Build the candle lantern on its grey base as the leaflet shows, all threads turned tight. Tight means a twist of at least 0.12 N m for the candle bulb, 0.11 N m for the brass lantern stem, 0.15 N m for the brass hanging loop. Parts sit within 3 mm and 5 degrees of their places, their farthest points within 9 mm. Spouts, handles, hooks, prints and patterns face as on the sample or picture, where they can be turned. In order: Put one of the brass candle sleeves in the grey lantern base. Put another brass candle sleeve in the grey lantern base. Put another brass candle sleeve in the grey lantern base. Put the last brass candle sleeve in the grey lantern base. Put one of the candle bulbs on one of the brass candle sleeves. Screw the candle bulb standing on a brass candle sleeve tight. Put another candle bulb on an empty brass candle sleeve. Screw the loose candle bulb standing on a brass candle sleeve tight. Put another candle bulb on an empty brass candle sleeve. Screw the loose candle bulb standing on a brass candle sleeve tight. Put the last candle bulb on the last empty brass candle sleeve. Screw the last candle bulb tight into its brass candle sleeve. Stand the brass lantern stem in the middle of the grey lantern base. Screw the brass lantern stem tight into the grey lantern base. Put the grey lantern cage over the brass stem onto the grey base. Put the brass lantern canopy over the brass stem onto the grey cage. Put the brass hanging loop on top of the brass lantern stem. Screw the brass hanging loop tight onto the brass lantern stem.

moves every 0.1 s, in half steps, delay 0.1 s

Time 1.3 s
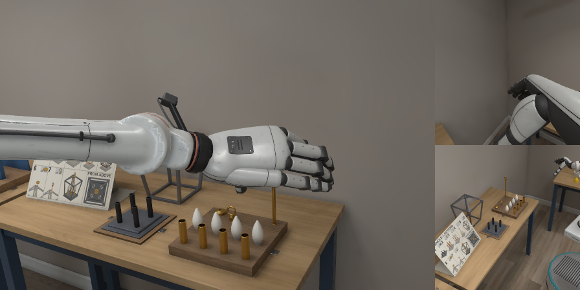C518 R525580435539570560592466479136t521485675i530648677m506649678r482650673l460647646e375538360

hold
B501502500
B504509500
B508518500
R498500504 B513528500
B517536500
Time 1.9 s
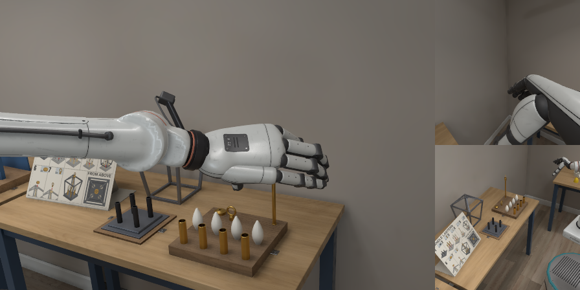C518 R522580440539570560592466479136t521485675i530648677m506649678r482650673l460647646e373538364

B520542500
B522548500
B524554499
B526558499
B528560500
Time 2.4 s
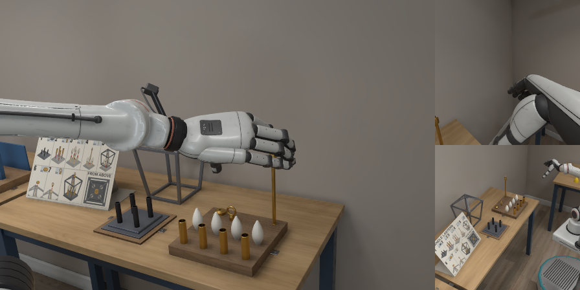C518 R511580466539570560592466479136t521485675i530648677m506649678r482650673l460647646e363538388

B529561500
B528560500
B527559500
B526557499
B523552499
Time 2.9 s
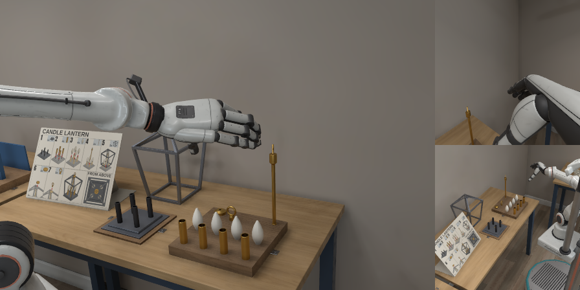C518 R497580500539570560592466479136t521485675i530648677m506649678r482650673l460647646e348538422

B521547500
B519540500
B515532500
B511524500
B507516500
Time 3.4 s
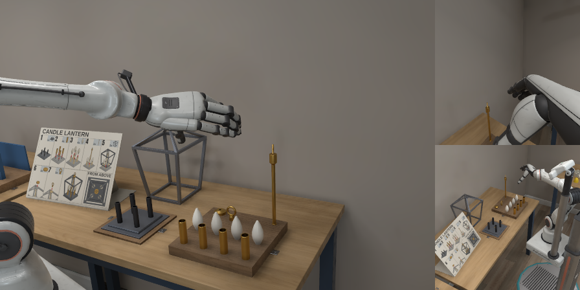C518 R487580524539570559592466479136t521484675i530648677m506649678r482650673l460647646e337538449

hold
hold
hold
hold
hold
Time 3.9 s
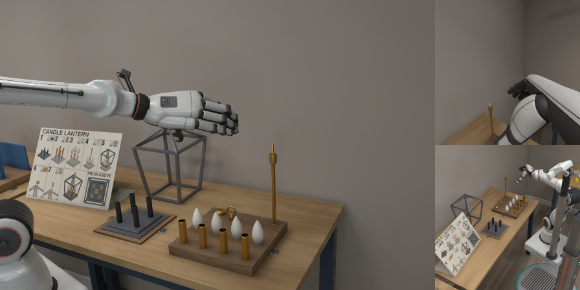C518 R486580525539570560592466479136t521484675i530648677m506649678r482650673l460647646e336538451

Rm500499500
Ri498500500m500483501r500491501l500499501
Ri495500500m500438481r500454496l502475509
Ri493500499m502419447r502414462l507431500
Ri494500499m503438436r503424433l510412463
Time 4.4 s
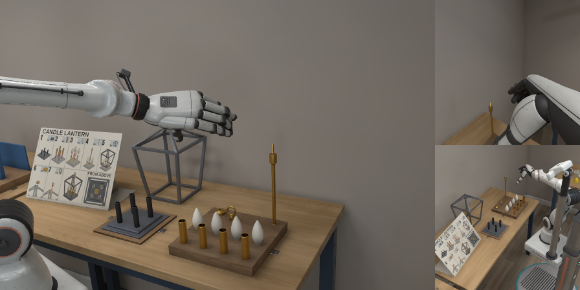C518 R486580525539570560592466479120t521484675i526648677m505604669r482618672l461631653e336538451

Rm503475453r503460430l507440435
Rr501492459l502479442
Rm501499491r501499486
Rm500500494r500500497l501500496
Rr500500498l501500497
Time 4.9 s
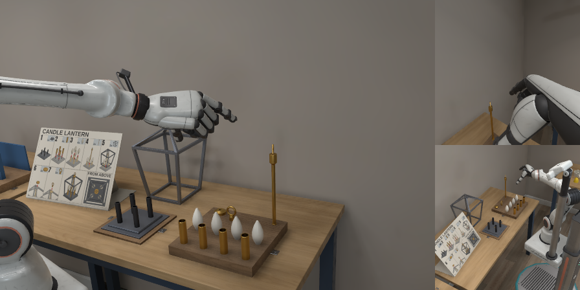C518 R486580525539570560592466479099t521484675i522648676m509562608r486557596l469555587e336538451

R498502500498498498500t500505501i500488502
R494506502492494496500t500510501i500482502
R490508506484488492500t500512501i500483501
R488512508478484488500t500513500i500487500
R486514510478482488500t500512500i500487500
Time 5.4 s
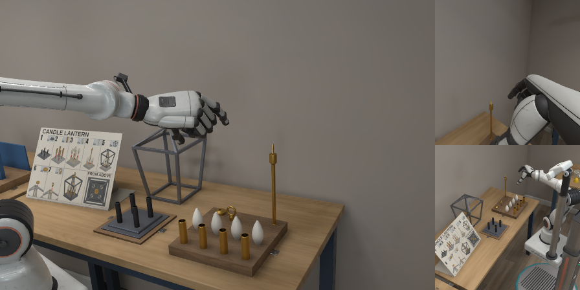C518 R484582526539574554591459491076t522498677i522628678m509562605r486557594l470555585e335538450

R484514510478482490500t500513500i500486500
R484514510478480490500t500513500i500487500
R484516510478480488500t500512500i500488500
R482518510476478488500t500511500i500488500
R482516512474476490500t500511500i500488500
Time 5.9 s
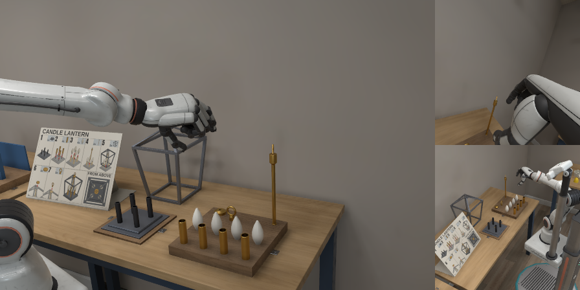C518 R480587527539580545586451514049t522515677i522609678m509562605r486557594l470555585e335539450

R482514512474476490500t500510500i500490500
R482516512474476490500t500510500i500496500
R482518512474474492500t499510500i499497500
R482516512474474494500t500501500i500497500
R482516510476476494500t501511498i501485497m500500497r500500497l501501497
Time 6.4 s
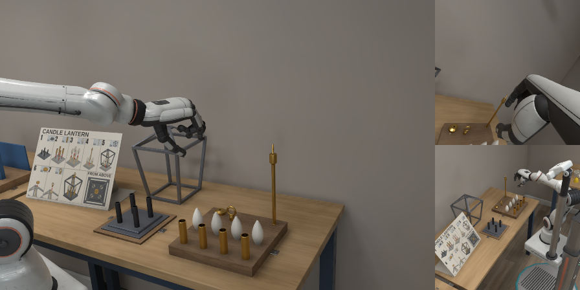C518 R475592530537587533575451545028t521531677i522599678m509562605r486557594l470555585e335538450

R482518510476474494500t500503500i499499500m500500501r501500500l501500500
R482518510474474496500t500504500m500500501r500500501
R484518510474474496500
R484518512476474496500i500503500
R482518512476474498500
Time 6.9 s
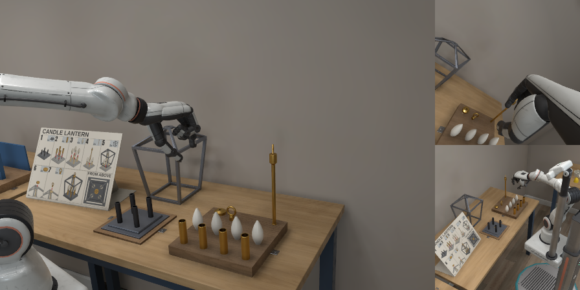C518 R470597532536591519558462572023t522535676i521597678m509562606r486557594l470555585e338537450

R482516512476474500500i500501500
R482518510476474500500
R484518510476474500500
R484518510476474502500
R484518510476474504500
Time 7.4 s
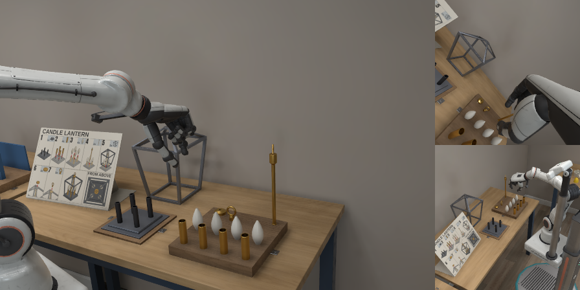C518 R465603535534594506537481591023t522535676i522598678m509562606r486557594l470555585e344535451

R486516510478476504500
R488512508482480502500
R490516506486484502500
R492520504492490502500
R496514502496494502500
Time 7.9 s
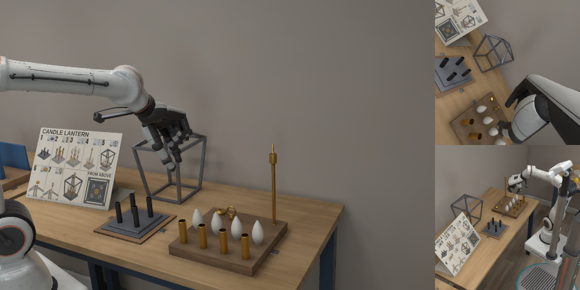C518 R462608536532594495519499598023t522535676i522598678m509562606r486557594l470555585e352533454

hold
R500500500500500500500
hold
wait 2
R500504498e498506500
R500516498e498518500
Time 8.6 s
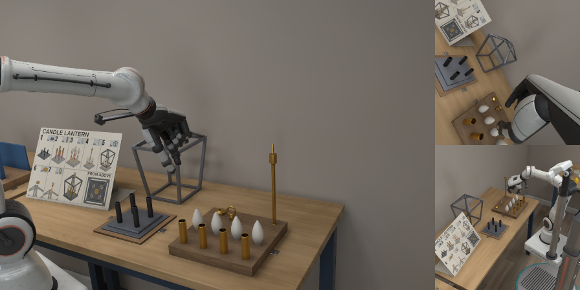C518 R462609537532595494517500599023t522535676i522598678m509562606r486557594l470555585e353532454

R500532500e500532500
R500542500e500540500
R500550500e500542500
R500550498e500542500
R500544498e500542500
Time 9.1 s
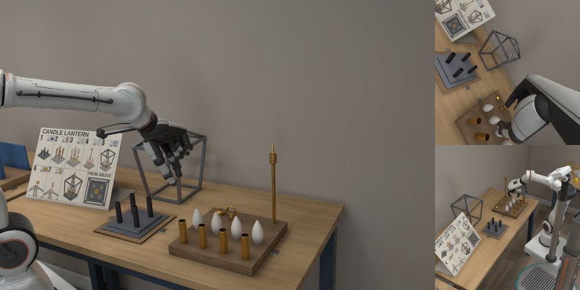C518 R461622537532595494517500599023t522535676i522598678m509562606r486557594l470555585e353543454

R500538498e498542500
R500540500e500542500
R500540500e500540500
R500538500e500540500
R500538498e500540500
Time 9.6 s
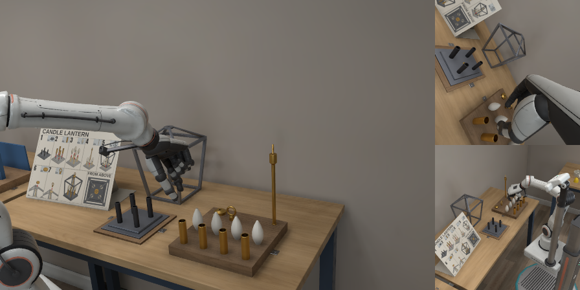C518 R461632537532595494517500599023t522535676i522598678m509562606r486557594l470555585e353552454

R500538498e500540500
R500538500e500540500
R500536500e500540500
R500530498e498540500
R500518498e498532498
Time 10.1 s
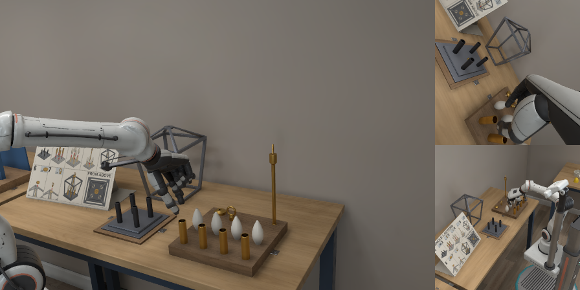C518 R461643537532595494517500599023t522535676i522598678m509562606r486557594l470555585e353565454

hold
hold
hold
hold
hold
R508500492
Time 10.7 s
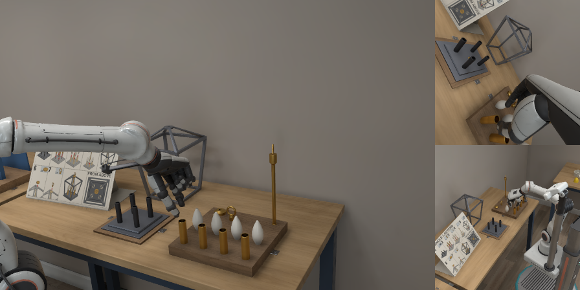C518 R461644536532595494517500599023t522535676i522598678m509562606r486557594l470555585e353567454

R512500484
R510500488
hold
hold
hold
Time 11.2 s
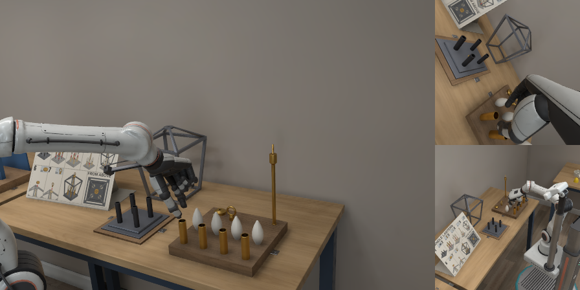C518 R463644535532595494517500599023t522535676i522598678m509562606r486557594l470555585e353567455

R500526498500504500500t500504500i500496500
R500554498500506500500
R498560498t500504500i500495500
R498550498t500503500i500495500
R498534498t500503500i500495500
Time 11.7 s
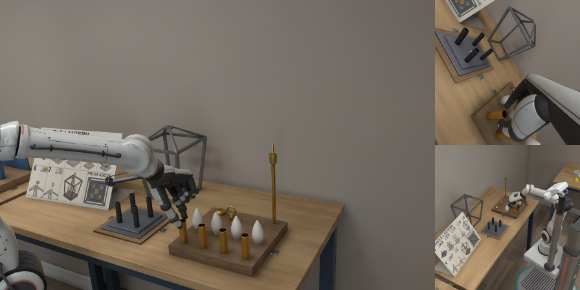C518 R463654534532595493520500598017t522539676i522593678m509562605r486557594l470555585e354567455

R500520500t500503500i500495500
Rt499503500i500495500
R500502500t499503500i500495500
Rt499503500i500495500
Rt500504500i500497500
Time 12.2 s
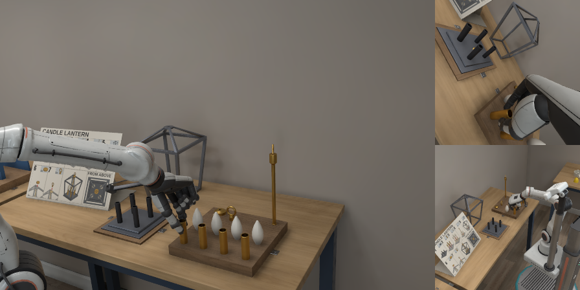C518 R463658534532595493520500598009t521543676i522586678m509562605r486557594l470555585e355566456

Rt501502500i501496499
Rt501507498i501491497m500500497r500501497l500501497
Rt501513496i502486495m500499495r500500496l501500496
Rt501515495i502486495r500500496l501501496
R500496498t501516496i502486496m500500495r500500496l501501496
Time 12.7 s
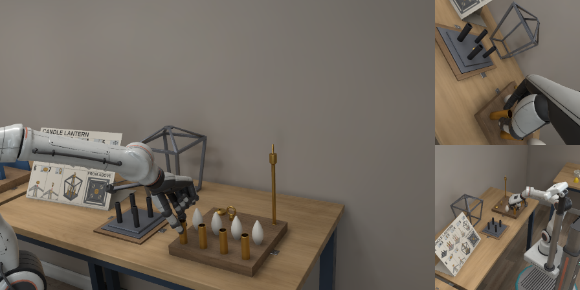C518 R463658534532595493520500598007t521544676i522584678m509561602r486557591l470556582e355566456

R500474500t502515496m500500495r500500496l501501496
R496448504r500501496
R484432520500494502500m500500496r500501496l500501497
R471432540498488504500m500500496r500501496l500501497
R457440559496486504500
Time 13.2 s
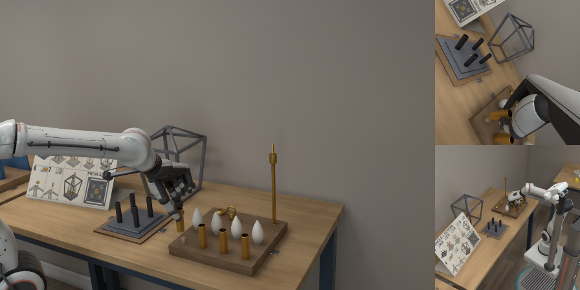C518 R461646537531595494517500599007t521545676i522584678m509562596r486558585l470557576e353567454

R447452571494484504500m500500496r499501496l500501497
R439468579494478506500
R439482583496476508500m500501497r499502498l500501498
R437490585496474508500
R437496583496474508500m500502498r500502499
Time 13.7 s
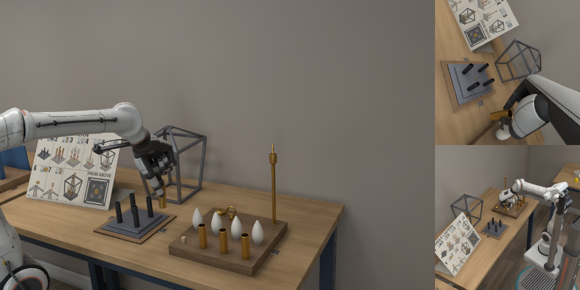C518 R445637558529596494498507600007t521545676i522584678m509562591r486559580l469559573e360566454

R435500583498476508500
R437502583498476508500
R437500583496474508500
R441500581496474508500
R445502575498478508500
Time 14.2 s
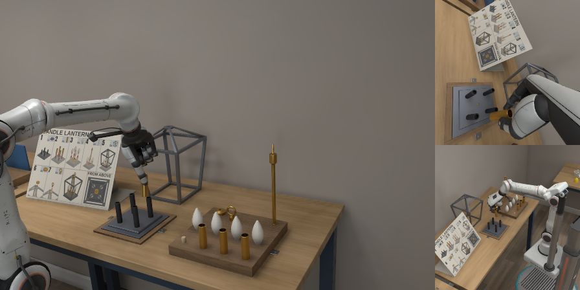C518 R427636581524597495474512596008t521545676i522584678m509564589r486560580l469559572e370565464

R447504567500484506500
R457504555502486504500
R467506545502486504500
R480516528502490504500
R490520512
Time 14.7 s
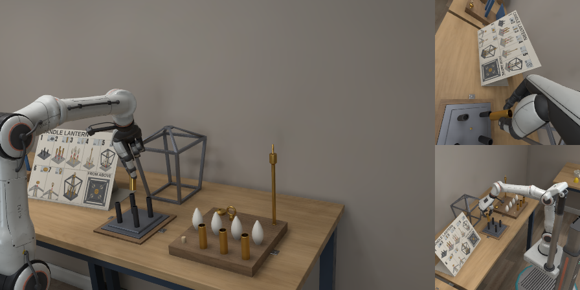C518 R415639597521598496459513591008t521545676i522584678m510564589r486560580l469559572e377566478

R496514502
hold
R500498498
hold
hold
hold
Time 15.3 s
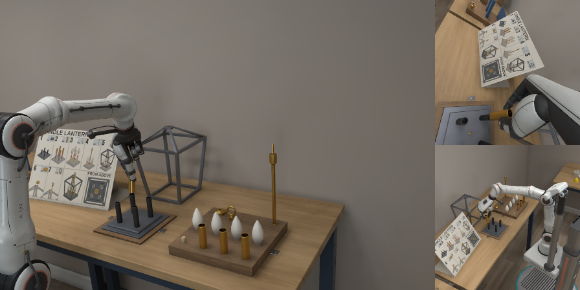C518 R414641598521598497459511591008t521545676i522584678m509564589r486560580l469559572e377566478

R502498496
R502496494
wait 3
R500500498
R500504496502502502500
R502508494504502504500
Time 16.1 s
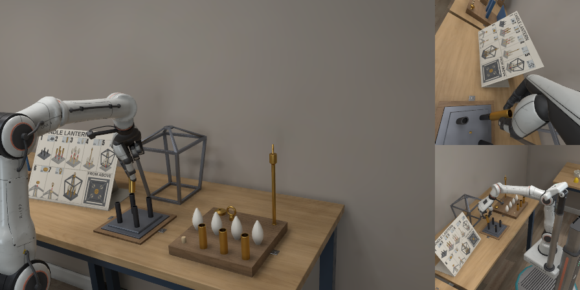C518 R414641597521598497459511591008t521545676i522584678m509564589r486560580l469559572e377566478

R502506496
R500502494
R496500492502500498500
R496500488504500498500
R496500488508500496500
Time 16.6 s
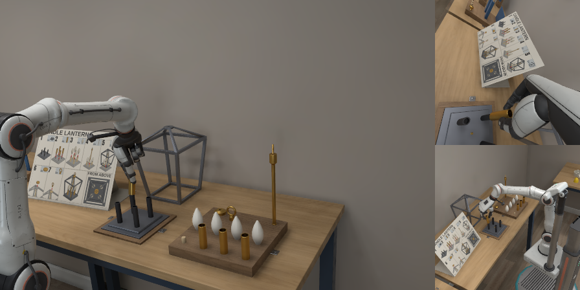C518 R414642596520598500460509591008t521545676i522584678m509564589r486560580l469559572e375565475

R496502488512500494500
R494504488514500492500
R494504488516500492500
R496504488516500492500
R498502490512500494500
